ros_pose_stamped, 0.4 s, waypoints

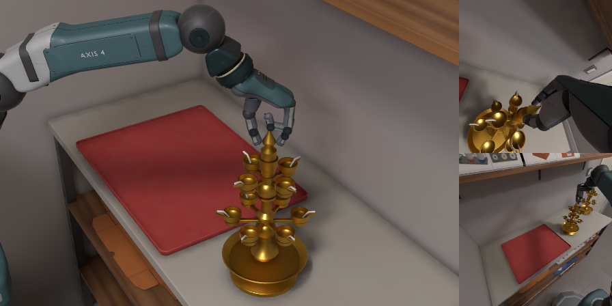R 570 -354 317, 0 0 -100, 81 -59 0, 14, tips 16 26 125, 15 66 126, 7 44 70. Base. Camera -29 -1129 930, 46 70 -55, 83 -55 0
pose: {position: {x: 0.5696, y: -0.3542, z: 0.3170}, orientation: {x: 0.892, y: 0.453, z: 0.000, w: 0.001}}
gripper: {position: 0.0136}
thumb: {thumb_x: 0.0160, thumb_y: 0.0263, thumb_z: 0.1247}
index: {index_x: 0.0149, index_y: 0.0659, index_z: 0.1256}
middle: {middle_x: 0.0069, middle_y: 0.0440, middle_z: 0.0704}
base: {forward: 0.0000, left: 0.0000, turn_left: 0.000}

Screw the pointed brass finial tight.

pose: {position: {x: 0.5696, y: -0.3548, z: 0.3172}, orientation: {x: 0.891, y: 0.453, z: 0.000, w: -0.001}}
gripper: {position: 0.0050}
thumb: {thumb_x: -0.0007, thumb_y: 0.0331, thumb_z: 0.1243}
index: {index_x: 0.0311, index_y: 0.0595, index_z: 0.1252}
middle: {middle_x: 0.0069, middle_y: 0.0439, middle_z: 0.0700}
base: {forward: 0.0001, left: 0.0000, turn_left: 0.000}
